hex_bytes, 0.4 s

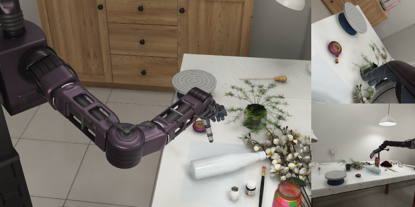R 157 879 1071, 26 96 -5, 24 -2 97, 81, tips 13 -10 103, 18 89 104, 3 90 105, -11 90 102, -24 88 86. Camera 1809, -1 59 81, 100 2 0

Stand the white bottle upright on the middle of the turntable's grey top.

7897F3A58853939359000800800800800800800800800800800800800800800800
